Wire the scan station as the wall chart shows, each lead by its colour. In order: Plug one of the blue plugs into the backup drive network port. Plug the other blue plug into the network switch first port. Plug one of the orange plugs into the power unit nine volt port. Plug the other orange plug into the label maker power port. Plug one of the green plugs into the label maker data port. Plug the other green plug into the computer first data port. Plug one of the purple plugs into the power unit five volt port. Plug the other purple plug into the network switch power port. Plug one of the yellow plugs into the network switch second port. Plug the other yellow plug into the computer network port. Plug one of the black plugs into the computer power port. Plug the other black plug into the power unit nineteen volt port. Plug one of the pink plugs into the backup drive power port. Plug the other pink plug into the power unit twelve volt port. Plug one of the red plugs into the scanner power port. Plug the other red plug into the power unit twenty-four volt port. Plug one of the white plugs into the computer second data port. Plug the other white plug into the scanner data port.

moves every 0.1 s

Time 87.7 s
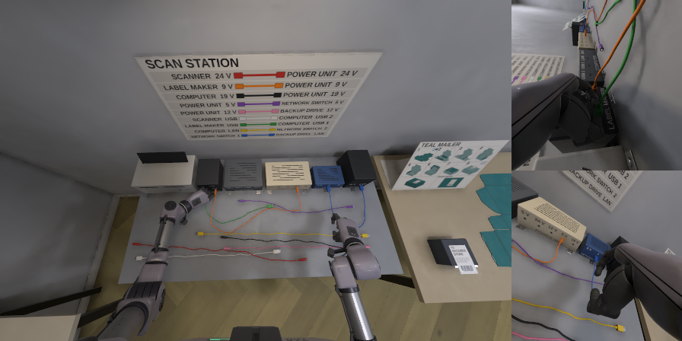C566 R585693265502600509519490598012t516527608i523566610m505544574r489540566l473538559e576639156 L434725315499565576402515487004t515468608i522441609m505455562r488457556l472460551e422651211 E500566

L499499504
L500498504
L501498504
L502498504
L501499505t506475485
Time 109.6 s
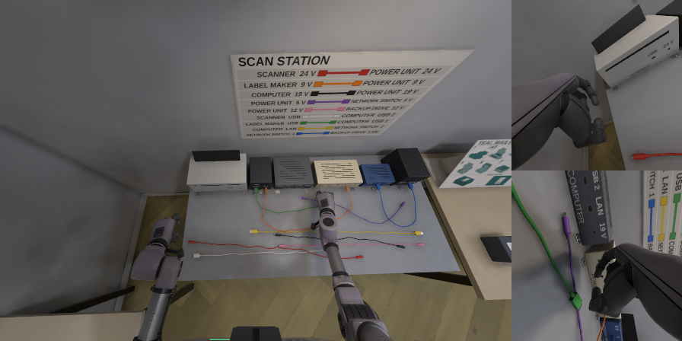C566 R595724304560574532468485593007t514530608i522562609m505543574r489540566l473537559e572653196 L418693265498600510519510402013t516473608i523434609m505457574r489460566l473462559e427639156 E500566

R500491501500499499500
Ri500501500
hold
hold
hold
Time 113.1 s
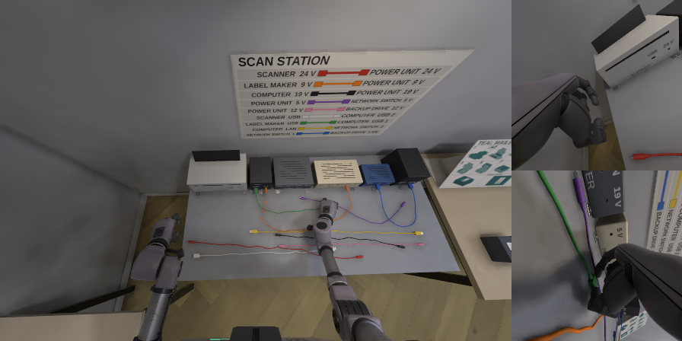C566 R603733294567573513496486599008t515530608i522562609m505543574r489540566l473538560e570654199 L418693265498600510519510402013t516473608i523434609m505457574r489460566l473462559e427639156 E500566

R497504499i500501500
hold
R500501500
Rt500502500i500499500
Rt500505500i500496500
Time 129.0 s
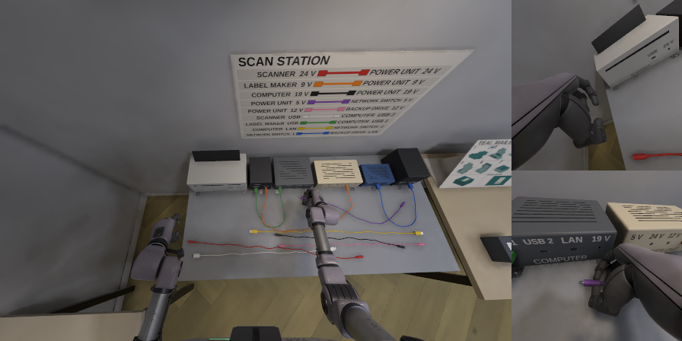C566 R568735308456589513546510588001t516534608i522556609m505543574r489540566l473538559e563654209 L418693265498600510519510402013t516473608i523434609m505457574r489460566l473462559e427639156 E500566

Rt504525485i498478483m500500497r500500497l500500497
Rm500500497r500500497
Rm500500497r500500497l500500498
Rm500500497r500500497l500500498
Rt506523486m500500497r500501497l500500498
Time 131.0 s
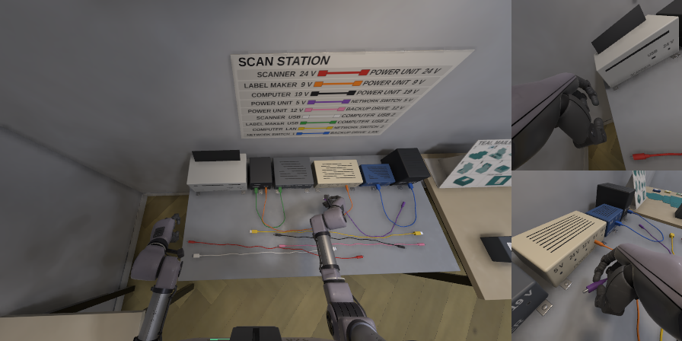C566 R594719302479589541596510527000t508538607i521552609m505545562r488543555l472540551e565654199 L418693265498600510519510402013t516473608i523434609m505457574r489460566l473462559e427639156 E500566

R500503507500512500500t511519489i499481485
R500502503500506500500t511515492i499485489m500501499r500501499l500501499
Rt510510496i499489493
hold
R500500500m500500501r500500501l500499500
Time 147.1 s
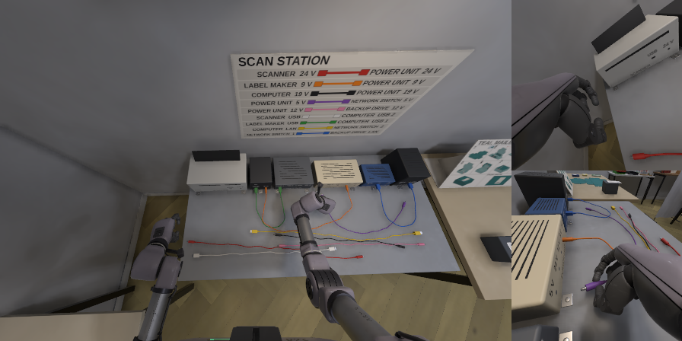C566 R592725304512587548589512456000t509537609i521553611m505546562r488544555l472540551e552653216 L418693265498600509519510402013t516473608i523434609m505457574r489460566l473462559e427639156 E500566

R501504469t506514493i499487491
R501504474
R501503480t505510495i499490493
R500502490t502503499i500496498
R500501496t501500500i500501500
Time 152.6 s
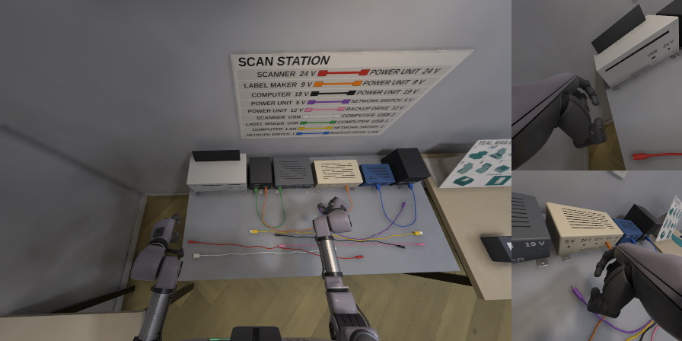C566 R591716291488599506572504569010t516529608i522564609m505544574r489540566l473538559e566654191 L418693265498600510519510402013t516473608i523434609m505457574r489460566l473462559e427639156 E500566

R499500501496470492500
R499500501497470492500
R499499501498471491500
R499499501499470490500
R498500500500471491500
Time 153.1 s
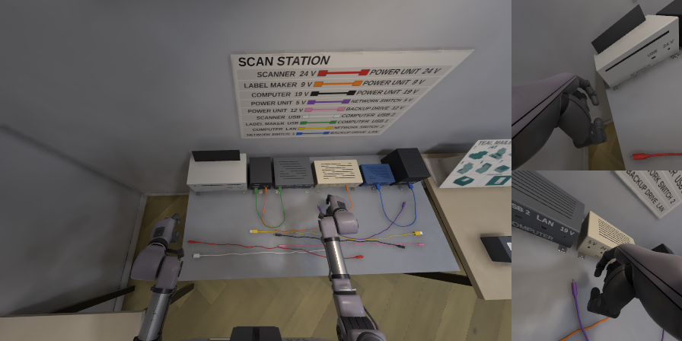C566 R591716292504600499528500596010t516529608i522564609m505544574r489540566l473538559e571653190 L418693265498600510519510402013t516473608i523434609m505457574r489460566l473462559e427639156 E500566

R498500500500471491500
R499500500501470491500
R499500501503470491500
R499500500504470491500
R498500500504471492500
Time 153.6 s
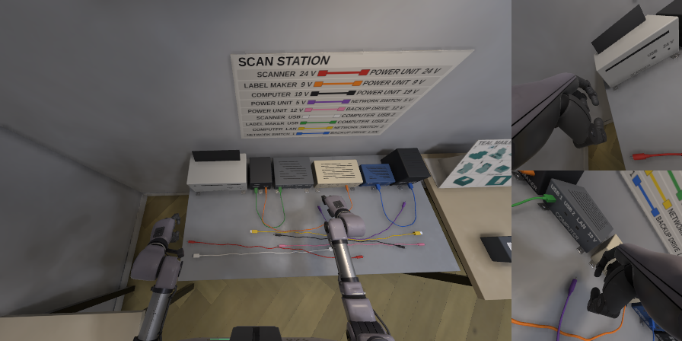C566 R591716292519598508476497597010t516529608i522564609m505544574r489540566l473538559e577651187 L418693265498600509519510402013t516473608i523434609m505457574r489460566l473462559e427639156 E500566

R498500500505471493500
R499500500506470493500
R499500499507471494500
R499500499508470494500
R499500499508471495500
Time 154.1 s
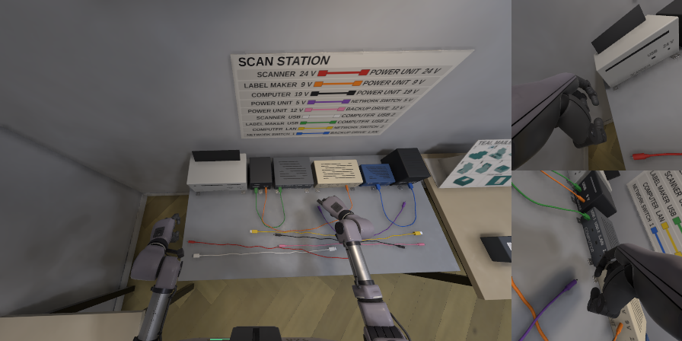C566 R590715293521593530430493572010t516529608i522564609m505544574r489540566l473538559e587648186 L418693265498600509519510402013t516473608i523434609m505457574r489460566l473462559e427639156 E500566

R499500499508471496500
R499501499508470497500
R500502499509470499500
R500502499509470500500
R500503499509471500500
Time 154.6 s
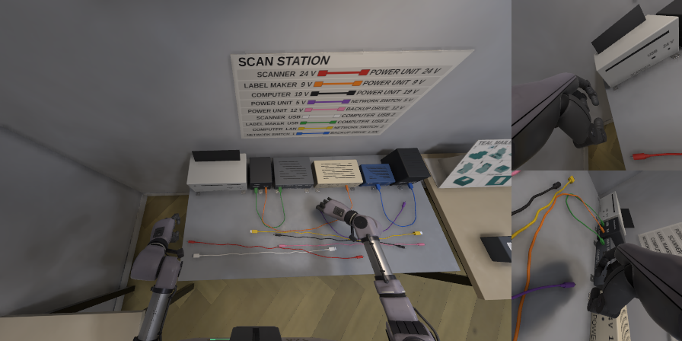C566 R589716293505586552404490526010t516529608i522564609m505544574r489540566l473538559e600642192 L418693265498600509519510402013t516473608i523434609m505457574r489460566l473462559e427639156 E500566

R500504499509471501500
R500506499508473502500
R501506500507477502500
R500509500504484502500
R499511500503489502500
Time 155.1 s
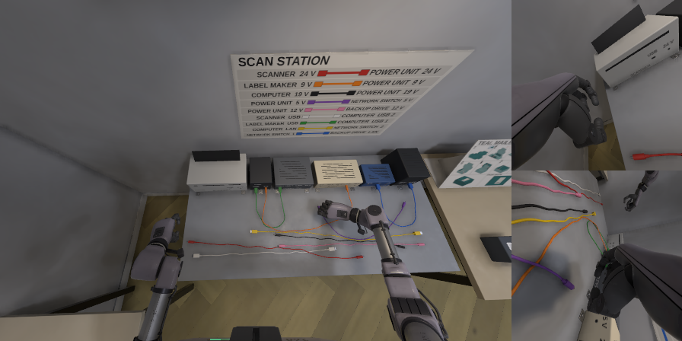C566 R588718293480577560402488483010t516529608i522564609m505544574r489540566l473538559e603642204 L418693265498600510519510402013t516473608i523434609m505457574r489460566l473462559e427639156 E500566

R499508500501494501500
hold
hold
R500500499
hold
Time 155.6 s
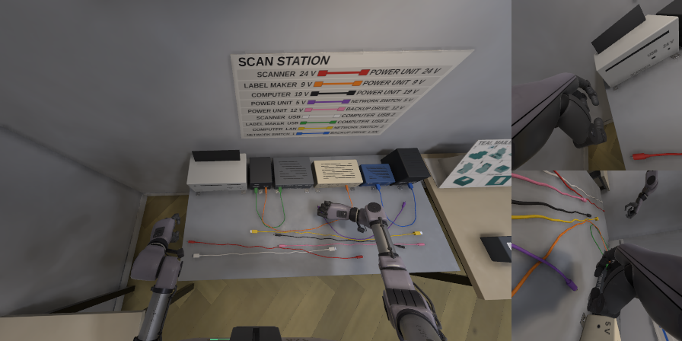C566 R588720293476577560403487478010t516529608i522564609m505544574r489540566l473538559e601642208 L418693265498600510519510402013t516473608i523434609m505457574r489460566l473462559e427639156 E500566

hold
hold
R500508500500502500500
R499517499500504500500
R498523499500504500500
R499524500500504500500
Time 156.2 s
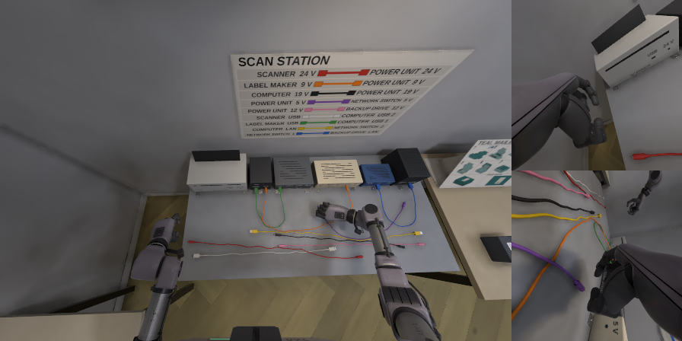C566 R587725293478577560403487481010t516529608i522564609m505544574r489540566l473538559e599644210 L418693265498600510519510402013t516473608i523434609m505457574r489460566l473462559e427639156 E500566

R500522500500503500500
R500518500500502500500
R500513499
R500508500
R500504500
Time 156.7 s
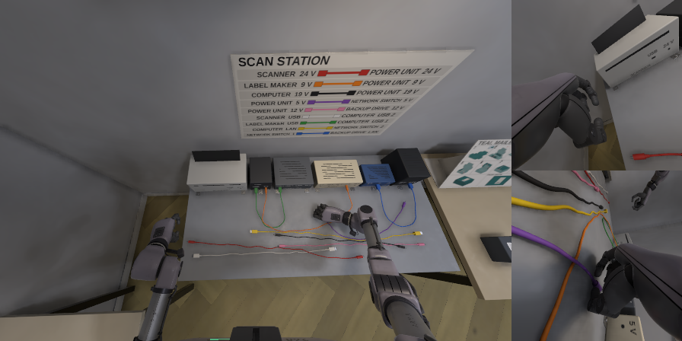C566 R587734293480576561402486485010t515529608i522564609m505544574r489540566l473538559e595644216 L418693265498600510519510402013t516473608i523434609m505457574r489460566l473462559e427639156 E500566

hold
Rt500500501i500500501
Rt500503501i500497501
Rt500504501i499496501
hold
R501502499t501503500i500496501
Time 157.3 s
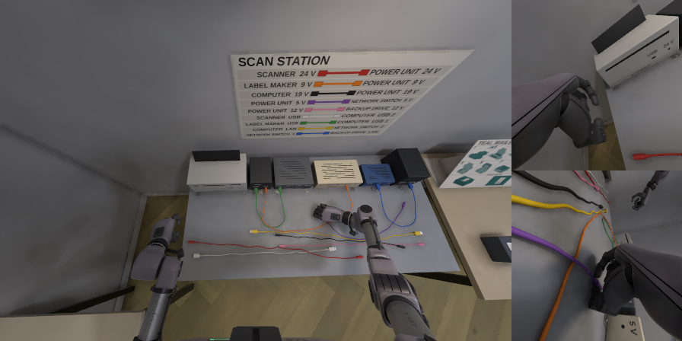C566 R587734293480577561402486485005t515532609i522561609m505544574r489540566l473538559e595644216 L418693265498600510519510402013t516473608i523434609m505457574r489460566l473462559e427639156 E500566

Ri499496501
Rt500503500i499496501
Rt500503500i500496501
Rt500499499i500500501
Rt501508495i499492495m500500498r500500499l500500499
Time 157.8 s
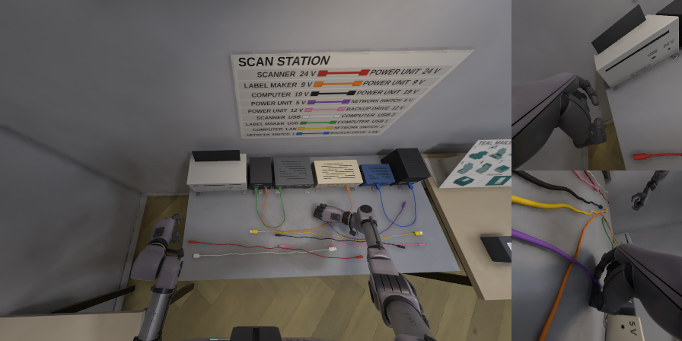C566 R587734293480577561402486485001t515534609i522558609m505544574r489540566l473538559e595644216 L418693265498600510519510402013t516473608i523434609m505457574r489460566l473462559e427639156 E500566

Rt503517490i499484490m500500497r500500497l500500497
Rt504523486i498479485m500500497
Rm500500497r500500497l500500498
Rt505523487i498478485m500500497r500500497l500500498
Ri498478484m500500497l500500498
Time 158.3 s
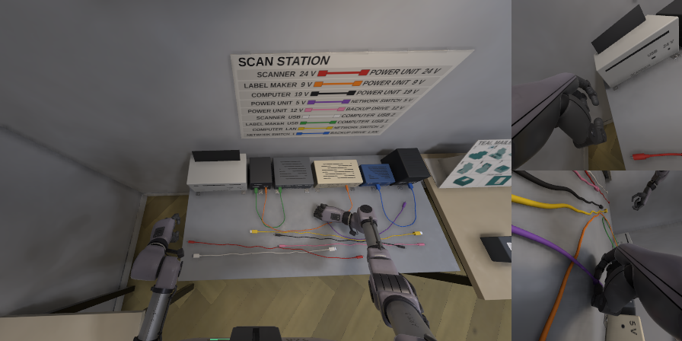C566 R587734293480577561402486485000t513537607i522557609m505544570r489540562l473538556e595644216 L418693265498600510519510402013t516473608i523434609m505457574r489460566l473462559e427639156 E500566

Rt507522487m500500497r500500497l500500498
Rm500500497l500501498
Rm500500497r500501497l500501498
R501498500
R501490502499501500500m500501497r500501498l500501498
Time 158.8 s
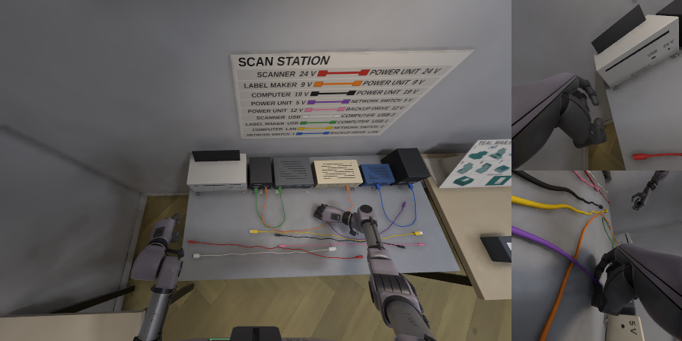C566 R587734293480577561402486485000t513537607i522557609m505544565r488541558l473539553e595644216 L418693265498600510519510402013t516473608i523434609m505457574r489460566l473462559e427639156 E500566

R502479509499505500500
R503469518498509500500t507519489i499481485m500501498r500501499
R503467526498513501500t506514493i499484489m500501498r500501498l500501499
R504469534498516501500t506512494i499486490
R503477532498516502500t505511495i499487491r500501499
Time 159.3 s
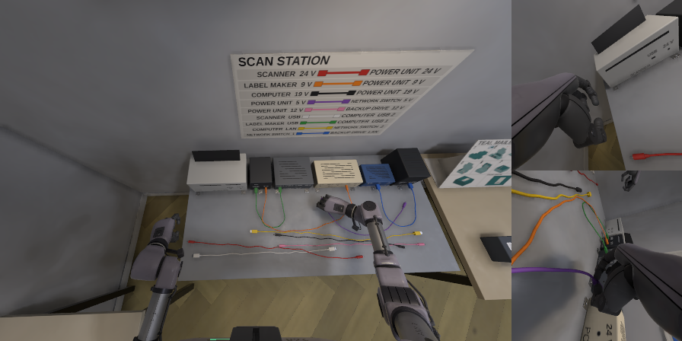C566 R589722301488579561401486500000t513537608i522557610m505545562r488542555l472540551e599644209 L418693265498600510519510402013t516473608i523434609m505457574r489460566l473462559e427639156 E500566

R503484527498513502500t505510495i499488492
R502491517499509501500t505512494i499486491m500500501
Rt504510495i499489492
R500499501r500500501
hold
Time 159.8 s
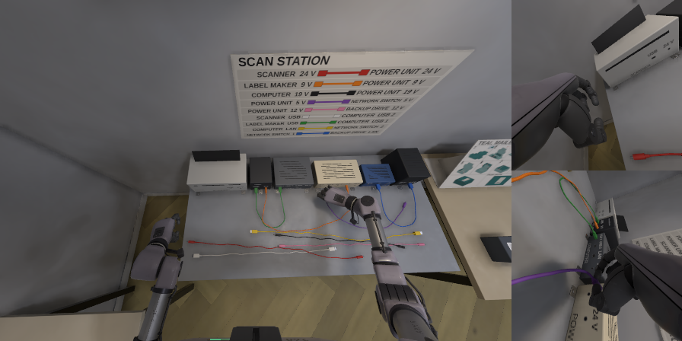C566 R591716311497580560403484516001t516536608i522557609m505546562r488543555l472540550e598644210 L418693265498600510519510402013t516473608i523434609m505457574r489460566l473462559e427639156 E500566

Ri499489493
hold
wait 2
R500507501500499500500
R500513502501497500500
R500518504502496500500
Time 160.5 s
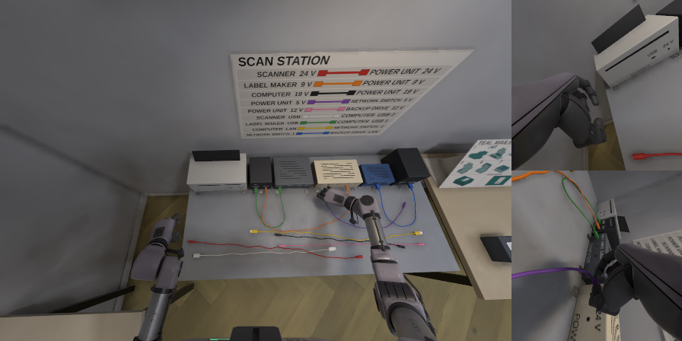C566 R591718311496580560402484514001t516535608i522556609m505546562r488543556l472540550e597644213 L418693265498600509519510402013t516473608i523434609m505457574r489460566l473462559e427639156 E500566

R501519505502496500500
R500517506502497500500
R499513508502498500500t503512494i499488492
R499508508501498500500t502511495i499489493
R500504508
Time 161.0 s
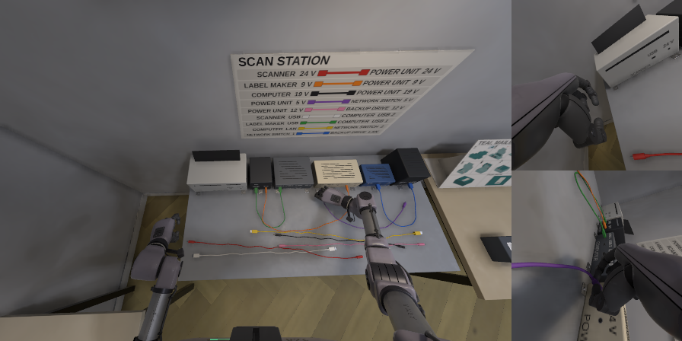C566 R590726314492577563402483509001t516535608i522556609m505546562r488543556l472540550e594643225 L418693265498600510519510402013t516473608i523434609m505457574r489460566l473462559e427639156 E500566

R500501506
R500500505
R500500505
R500500505
R500499504
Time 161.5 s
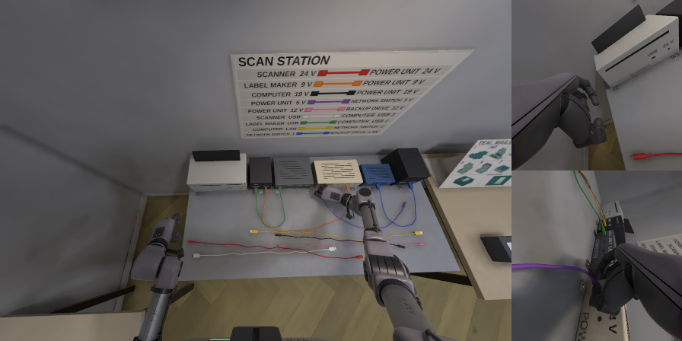C566 R590726317492578563402483508001t515535608i522556609m505546562r488543556l472540550e593642229 L418693265498600509519510402013t516473608i523434609m505457574r489460566l473462559e427639156 E500566

Rt503513494i499487491
R500499503t504516492i499485489
R500499503t504518490i499483487
Rt504521488i498481485
R500498503t505523486i499479483
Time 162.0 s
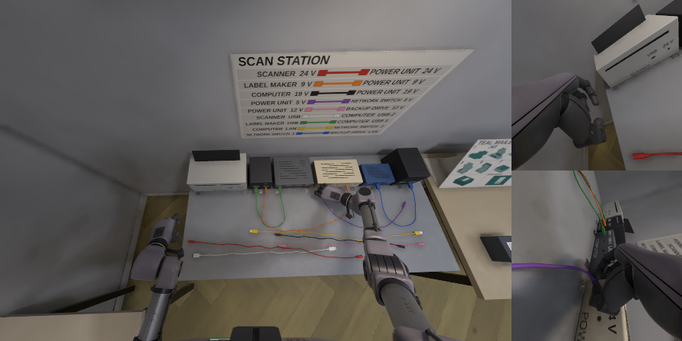C566 R590726317492578562402483508001t516535608i522556609m505546562r488543556l472540550e593642229 L418693265498600509519510402013t516473608i523434609m505457574r489460566l473462559e427639156 E500566

R500498504t505524485i498478482
hold
R499498505
hold
hold
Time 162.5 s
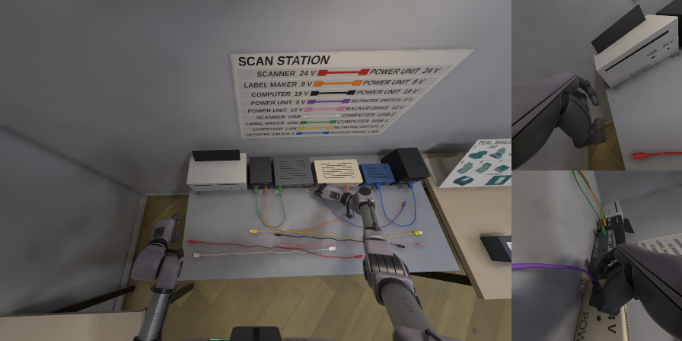C566 R590726317492578562402483508001t515535608i522556609m505546562r488543556l472540550e593642230 L418693265498600509519510402013t516473608i523434609m505457574r489460566l473462559e427639156 E500566

R499496511
R499495517
R499495518
R499495517
Rt503524485i498479484
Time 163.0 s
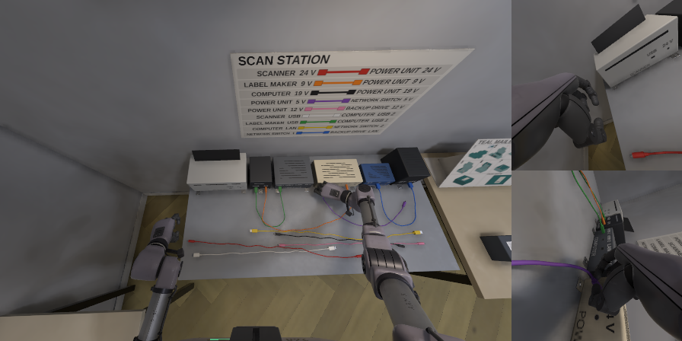C566 R590726320492578562402483508001t516535608i522557609m505546562r488543556l472540550e592641234 L418693264498600509519510402013t516473608i523434609m505457574r489460566l473462559e427639156 E500566

hold
hold
R499497508
R499498504
R499499500
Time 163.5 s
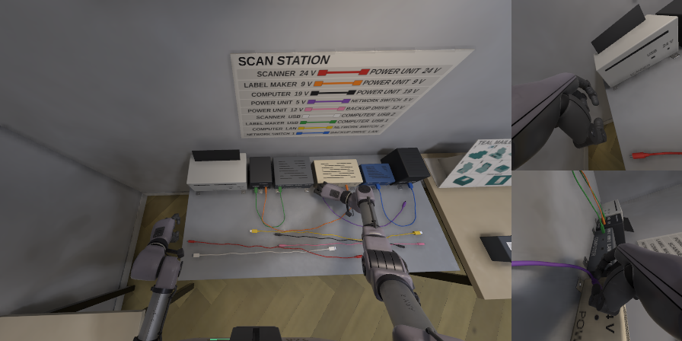C566 R590726319492578562402483508001t516535608i522556609m505546562r488543556l472540550e592641232 L418693265498600509519510402013t516473608i523434609m505457574r489460566l473462559e427639156 E500566

R499500498t503519489i499483488
Rt501507497i500494497
Rt501500500i500501500
Rt501499500
R500501500t500498500i500501500
